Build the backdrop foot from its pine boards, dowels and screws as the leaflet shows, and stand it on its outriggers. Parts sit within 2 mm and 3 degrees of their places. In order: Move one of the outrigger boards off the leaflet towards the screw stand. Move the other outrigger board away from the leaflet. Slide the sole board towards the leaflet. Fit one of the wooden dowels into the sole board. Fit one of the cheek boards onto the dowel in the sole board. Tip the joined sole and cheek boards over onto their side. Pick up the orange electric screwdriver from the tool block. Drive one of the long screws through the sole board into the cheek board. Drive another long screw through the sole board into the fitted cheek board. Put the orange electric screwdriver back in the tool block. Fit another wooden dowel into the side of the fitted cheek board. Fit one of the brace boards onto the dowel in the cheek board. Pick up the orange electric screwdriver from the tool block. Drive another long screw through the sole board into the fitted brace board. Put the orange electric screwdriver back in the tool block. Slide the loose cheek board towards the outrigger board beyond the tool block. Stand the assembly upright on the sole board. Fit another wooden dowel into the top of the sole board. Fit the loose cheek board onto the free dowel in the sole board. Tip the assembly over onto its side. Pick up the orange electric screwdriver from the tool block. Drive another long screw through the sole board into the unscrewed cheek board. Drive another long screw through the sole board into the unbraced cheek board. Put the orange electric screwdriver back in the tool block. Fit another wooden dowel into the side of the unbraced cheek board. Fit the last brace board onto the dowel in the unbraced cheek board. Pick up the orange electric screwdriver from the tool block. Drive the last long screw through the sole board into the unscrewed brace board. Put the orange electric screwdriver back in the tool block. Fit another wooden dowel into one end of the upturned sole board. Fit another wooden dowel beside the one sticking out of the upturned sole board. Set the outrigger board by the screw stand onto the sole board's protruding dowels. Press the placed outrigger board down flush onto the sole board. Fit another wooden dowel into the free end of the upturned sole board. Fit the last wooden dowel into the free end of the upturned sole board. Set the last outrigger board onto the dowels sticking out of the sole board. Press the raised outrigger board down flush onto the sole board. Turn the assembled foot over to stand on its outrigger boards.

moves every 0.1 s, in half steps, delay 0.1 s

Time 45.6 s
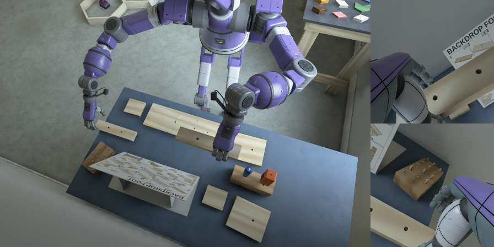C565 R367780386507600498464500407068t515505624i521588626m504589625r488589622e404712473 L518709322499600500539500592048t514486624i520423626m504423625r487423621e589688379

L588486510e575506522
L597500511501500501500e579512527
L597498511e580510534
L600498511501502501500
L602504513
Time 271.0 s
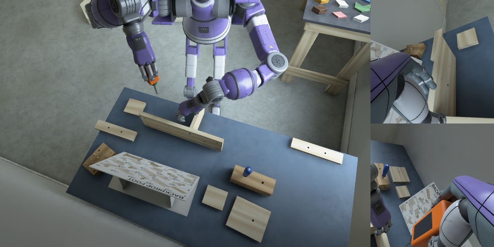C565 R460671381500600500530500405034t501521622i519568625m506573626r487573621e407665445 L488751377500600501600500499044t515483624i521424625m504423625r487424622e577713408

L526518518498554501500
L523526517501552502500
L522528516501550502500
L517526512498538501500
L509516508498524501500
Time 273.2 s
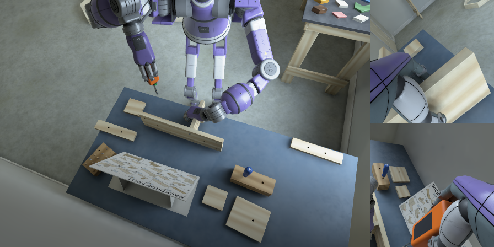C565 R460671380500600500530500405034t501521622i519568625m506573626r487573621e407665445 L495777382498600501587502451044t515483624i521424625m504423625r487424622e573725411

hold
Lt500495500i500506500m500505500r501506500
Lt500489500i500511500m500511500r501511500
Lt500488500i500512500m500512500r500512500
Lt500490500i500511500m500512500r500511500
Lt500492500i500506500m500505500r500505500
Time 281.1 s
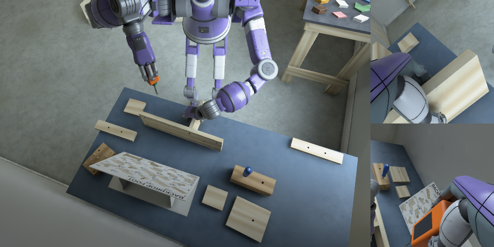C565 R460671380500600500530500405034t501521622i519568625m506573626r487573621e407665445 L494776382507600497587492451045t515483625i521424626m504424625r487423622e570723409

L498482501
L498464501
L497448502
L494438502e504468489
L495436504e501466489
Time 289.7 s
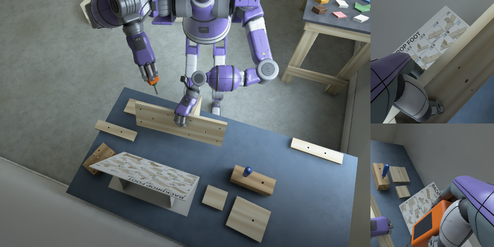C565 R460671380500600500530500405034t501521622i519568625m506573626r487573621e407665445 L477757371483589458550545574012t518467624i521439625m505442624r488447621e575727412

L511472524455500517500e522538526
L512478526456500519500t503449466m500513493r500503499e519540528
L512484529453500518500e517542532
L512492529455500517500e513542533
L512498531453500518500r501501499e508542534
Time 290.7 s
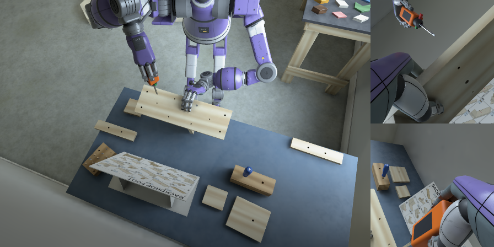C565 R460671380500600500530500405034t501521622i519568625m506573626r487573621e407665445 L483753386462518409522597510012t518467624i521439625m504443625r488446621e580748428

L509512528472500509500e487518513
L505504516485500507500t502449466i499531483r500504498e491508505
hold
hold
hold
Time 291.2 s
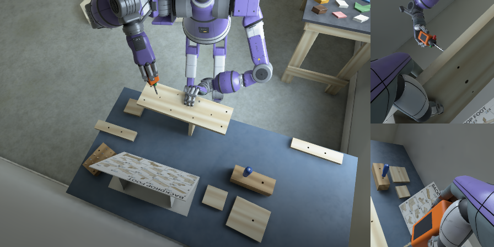C565 R460671380500600500530500405034t501521622i519568625m506573626r487573621e407665445 L485755391461500408516599494012t517468624i521439625m504443625r488446621e578751430

hold
hold
L501496502
hold
L501496502
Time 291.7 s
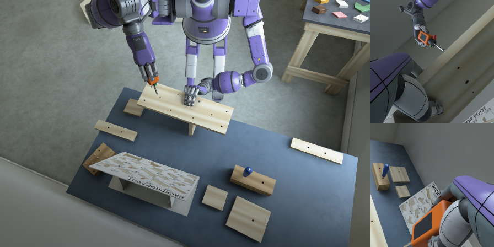C565 R460671380500600500530500405034t501521622i519568625m506573626r487573621e407665445 L485755391462501408516599494012t517468624i521439625m504443625r488446621e578751430

hold
hold
L500498500498500497500t501449467
L500498500496500495500
L501500502497500492500
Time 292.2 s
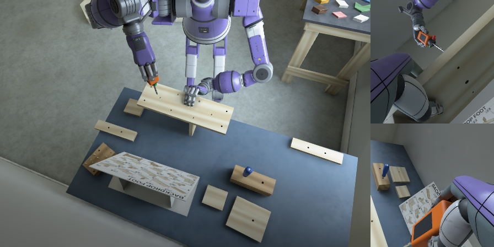C565 R460671380500600500530500405034t501521622i519568625m506573626r487573621e407665445 L485755391462500408518598493012t517468624i520439625m504443625r488446621e578750430

L501502502495500491500
L500500500497500492500
L500498500498500494500
hold
hold
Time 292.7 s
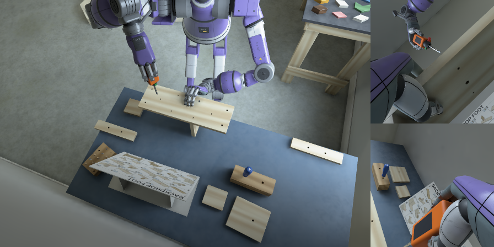C565 R460671380500600500530500405034t501521622i519568625m506573626r487573621e407665445 L485755391462501408524597492012t517468624i521439625m504442625r488446621e580750429

hold
hold
L500500500
L500504500500500503500
L500508503
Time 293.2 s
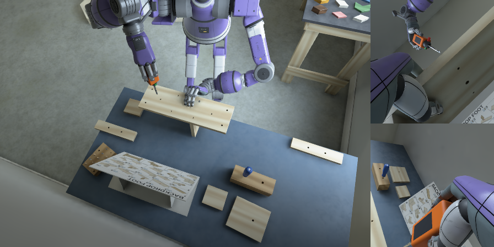C565 R460671380500600500530500405034t501521622i519568625m506573626r487573621e407665445 L485756391462501408523597492012t517468624i521439625m504442625r488446621e579750430

L500510503
L501508502t501449467m501513493r500504499
L500502500
hold
hold
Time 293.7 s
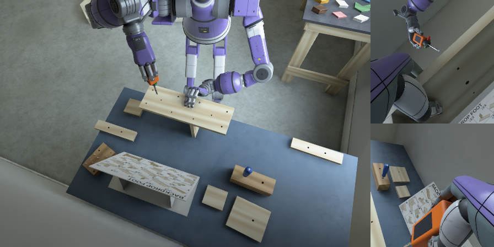C565 R460671380500600500530500405034t501521622i519568625m506573626r487573621e407665445 L485758391462501408522597492012t516468624i520439625m504442625r487445622e579751430

hold
R512506506499494498500 L501498502r501504499
R527518512499486498500
R547536522497476500500
R565548528496468498500 Lr501503499
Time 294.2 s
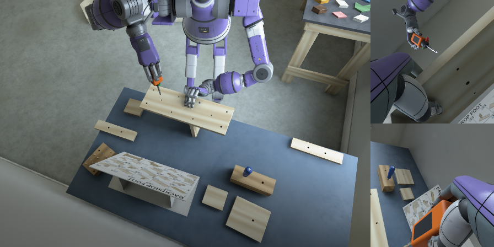C565 R464674382500600499537499407034t501521622i519568625m506573626r487573621e407667445 L485759391462501408522597492012t515467624i521439625m504442625r487444622e579751430

R572554531495464496500e494528492
R573556532495462496500
R573556532495460496500
R574556531495460496500 Lr500505498
R574556531495462496500
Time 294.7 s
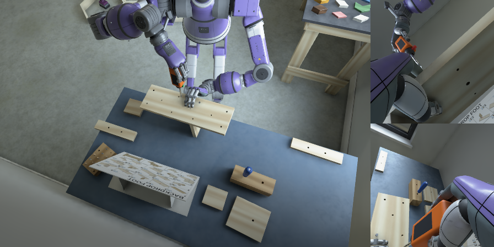C565 R486692391504600495570493429034t501521622i519568625m506573626r487573621e406677440 L485759391462501408522597492012t515467624i521439625m503442625r488444623e579751430

R568552529495466496500
R554540524498472497500
R535524516499482498500e509512488 Lr501504498
R516510508499492498500e503500498
hold
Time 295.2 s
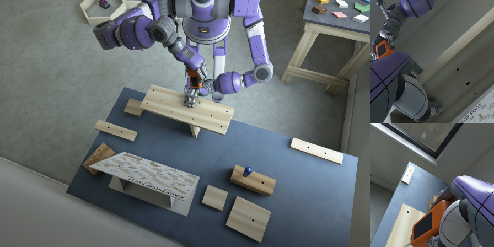C565 R499701396507599493583490446034t501521622i519568625m506573626r487573621e409683436 L485759391462501408522597492012t515467624i521439625m503442625r487444622e579751430

Lr501507497
R498498501500500500500
hold
hold
L501496502500500503500
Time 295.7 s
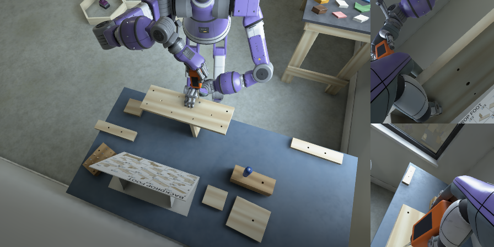C565 R499702396508599493584490446034t501521622i519568625m506573626r487573621e409683436 L485759391462501408522597492012t515467624i521439625m503442625r487444622e579751430

L506498501
L510498500499500506500
L512498499499500508500
L510498500
L506498501498500504500
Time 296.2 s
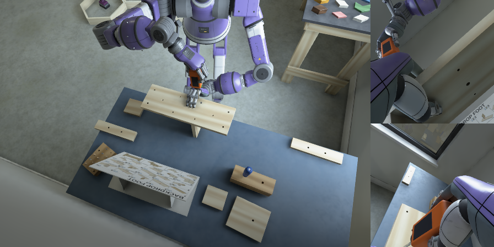C565 R499701396508599493584490446034t501521622i519568625m506573626r487573621e409683436 L488759391462499408517598492012t515467624i521439625m503442625r487444622e579751431

L503498500500500503500
hold
hold
R506484501
R508474501500500503500
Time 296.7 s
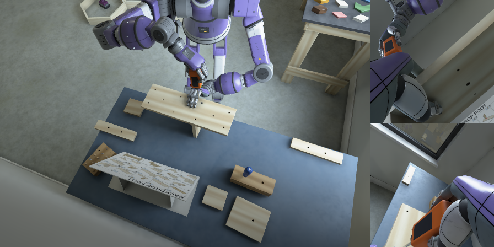C565 R499700396508599493584490446034t501521622i519568625m506573626r487573621e410682436 L488759391462499408516598492012t515467624i521439625m503441625r487444622e579752431

R514480499 L501498502i499531484r501508496
R520496500500500503500
R516524501500500503500
R511546501500500503500
R506550501
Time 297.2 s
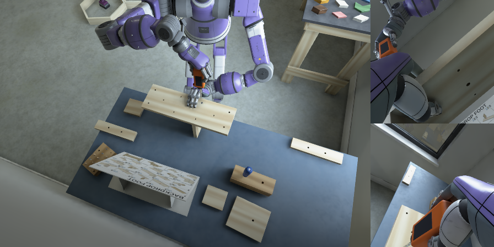C565 R503702395505600493584492446034t501521622i519568625m506573626r487573621e413681433 L488759391462499408516598492012t515467624i520439625m503441625r487444622e579752431

R503536500
R501522502
R500512503
hold
R500500500
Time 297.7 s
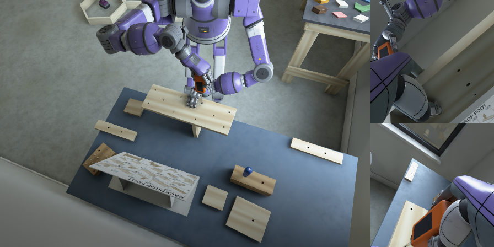C565 R503710395505600493584492446034t501521622i519568625m506573626r487573621e412686433 L488759391462499408516598492012t514467624i520439625m503441625r487444622e579752431

hold
hold
R501498504
hold
R502500506
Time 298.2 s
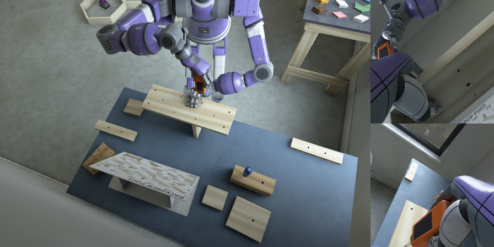C565 R503710396505600493584492446034t501521622i519568625m506573626r487573621e412686433 L488759391462499408516598492012t514467624i520439625m503441625r487444622e579752431

R502502509
R500502507
R501500504
hold
hold
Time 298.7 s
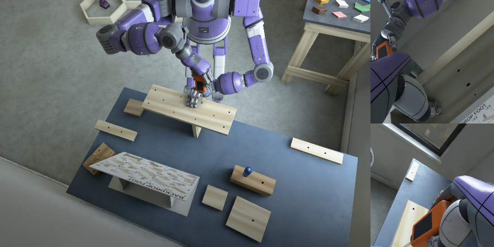C565 R504711397505600493584492446034t501521622i519568625m506573626r487573621e412686433 L488759391462499408516598492012t514467624i520439625m503441625r487444622e579752431

hold
R500500503
R500502503
R498504501 Lt504449468m501515492r501509496
R500508500
R500512500
R499514498
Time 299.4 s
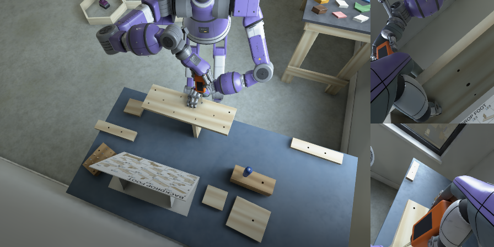C565 R503713397505600493584492446034t502521622i519568625m506573626r487573621e411687433 L488759391462499408516598492012t514468624i520439625m502442625r487444622e579752431

R498518497504498499500e498506501
R496524495e498508501
R496528495504500499500
R496532495
R496532498506502501500
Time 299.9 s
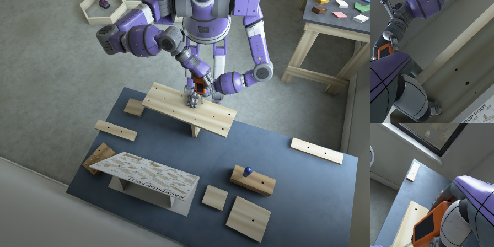C565 R503714396507600494584491447032t495521621i519565624m506572625r489576621e411688434 L488758391461499408516598492012t515467624i520439625m502442625r487444622e579751431

R496532498507502502500
hold
R496532498
R494532499
R494534499
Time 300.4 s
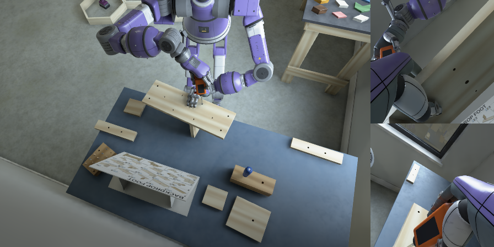C565 R504714396508599494584490447029t489522619i519562623m507572625r490577621e411689434 L488758392461499408516598492012t515468624i520439625m502442625r487444622e579751431

hold
R496534498
hold
R493536498
R493536498
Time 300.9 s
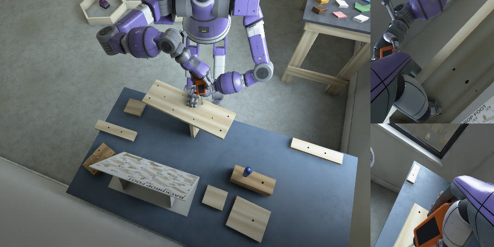C565 R504715396509599494585490448029t489523619i519562623m507572625r490577621e410689434 L488758392461499408516598492012t515468624i520439625m502442625r487444622e579751431

hold
R496536498
R496536498
hold
R493536498
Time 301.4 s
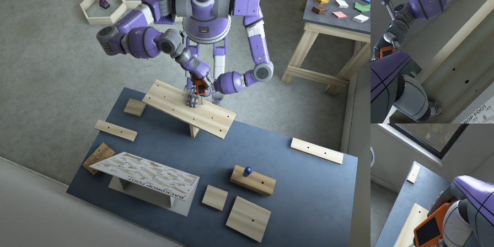C565 R504715396509599494585489448029t488523618i519562623m507572625r490577621e410689434 L488758392461499408516598492012t515468624i520439625m502442625r487444622e579751431

Lm503516492
hold
hold
Lm501514493
hold
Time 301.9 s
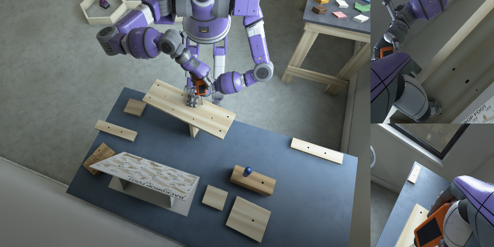C565 R504715396509599494585489448027t486524618i519561622m507572624r490577622e410690434 L488758392461499408516598492012t515468624i520440625m505442625r487445622e579751431

R494528495
R495522496
R493510498
R493496498
R493480498
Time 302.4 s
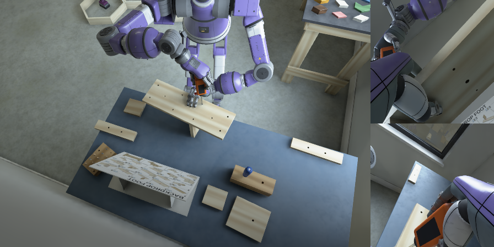C565 R503714396508600496585491447030t491522620i519563623m507572625r490577622e411689434 L488758392461499408516598492012t515468624i521439625m505442625r487444622e579751431

R497468500
R498458501
R498460501
R500470500
R501480502
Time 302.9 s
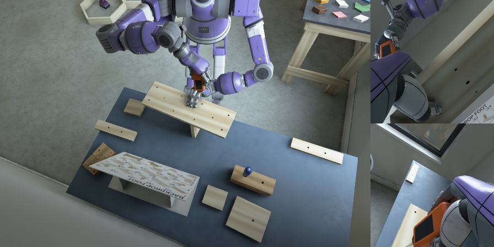C565 R503706396507600496584493446033t498520622i519565624m506572625r490575622e412684433 L488758391462499408516598492012t515468624i521440625m505442625r487445621e579751431

hold
hold
R500498500
hold
hold
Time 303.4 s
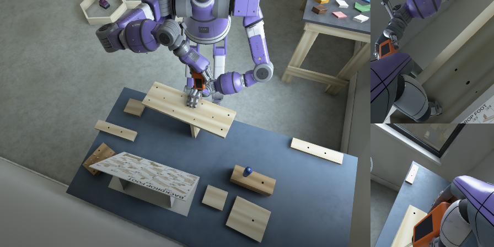C565 R503705396506600497584493446033t499520622i519565624m505571625r490575622e412684433 L488758391462499408516598492012t515468625i521440625m505442625r487445621e579751431

hold
R486496495500504500500
R469492489500508500500e482492516
R444486480500516500500
R422482471500522500500
R413482469501524502500
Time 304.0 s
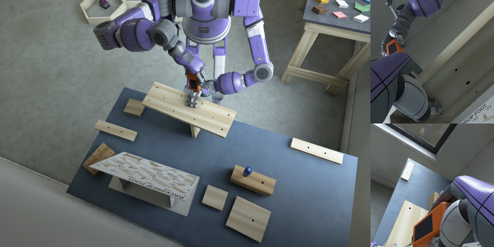C565 R494703392506600496579493439033t499520622i519565624m505571625r490575622e406683438 L488759391462499408516598492012t515468625i521440625m505442625r487445621e579751431

R409482467501526502500
R408480465501528502500
R409480467501526502500e474494535
R412484467500526500500e478496530
R410488466500526500500e478502530
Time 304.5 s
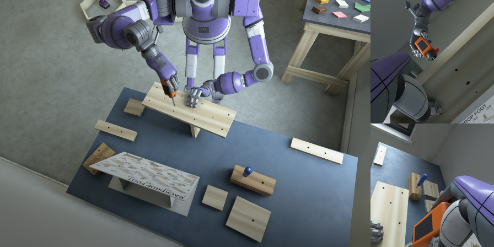C565 R468698383505600496561494421033t499520622i519565624m505571625r490575622e398683448 L488759391462499408516598492012t515468625i521440625m505442625r487445621e579752431

R409494467501526502500e483502523
R408496465501528502500e486500521
R410500466501526502500e487500520
R408500465501526502500
R408496465500528500500
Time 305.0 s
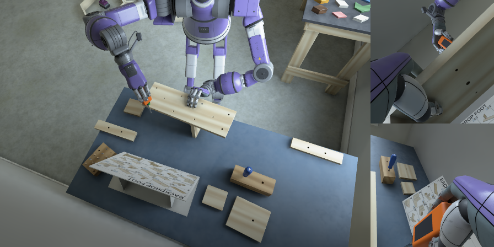C565 R443697374504600497539496408033t499520622i519565624m505571625r490575622e394683453 L488759391462499408516598492012t515468625i521440625m505442625r487445621e579751431

R409498467500528500500
R409498467501526502500
R410500466501526502500
R416510466501524502500
R421524470500522503500e503504498 Lt505449468m500514492r502508497
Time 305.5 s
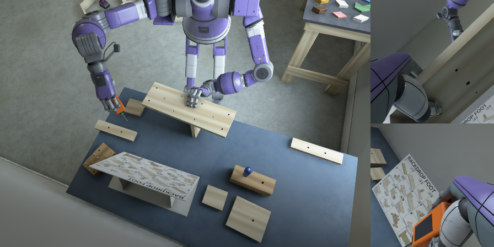C565 R419697365503600497517497401033t499520622i519565624m505571625r490575622e394684454 L488759391462499408516598492012t515468625i521440625m505442625r487445621e579751431

R428544472500522503500e497510502
R435562477500520500500e496518501
R440572478500518500500e496526501
R443570478500516503500e499526498
R443572478500516503500e501524494
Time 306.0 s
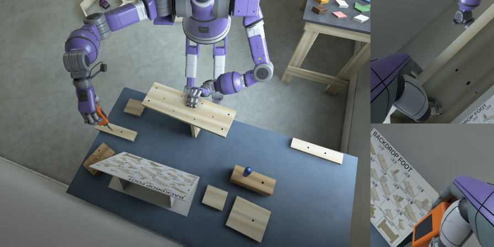C565 R398713357502600498496498400034t499520622i519565624m505571625r490575622e394689453 L488759391462499408516598492012t515468625i521440625m505442625r487444621e579751431

R442574477500518500500
R443576478500518500500
R447570480500516500500
R461566485501512502500
R475562491500508503500
